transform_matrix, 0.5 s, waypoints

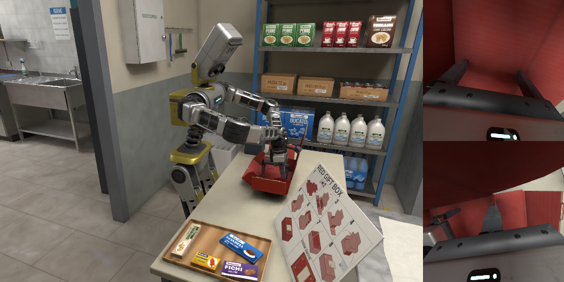R 468 -114 96, 21 0 -98, -1 -100 -1, 0. L 415 17 15, 0 0 -100, -100 2 0, 105. Base. Camera 543 -1261 700, -32 87 -36, 94 35 0
right matrix: 0.977 -0.007 0.214 0.468 -0.008 -1.000 0.004 -0.114 0.214 -0.006 -0.977 0.096; gripper: 0.000
left matrix: -0.021 -1.000 0.000 0.415 -1.000 0.021 -0.003 0.017 0.003 0.000 -1.000 0.015; gripper: 0.105
base: 0.000 0.000 0.000

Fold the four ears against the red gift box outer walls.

right matrix: 0.977 -0.009 0.212 0.469 -0.009 -1.000 -0.002 -0.116 0.212 0.000 -0.977 0.085
left matrix: -0.017 -1.000 0.003 0.393 -1.000 0.017 -0.002 0.038 0.002 -0.003 -1.000 0.097; gripper: 0.095
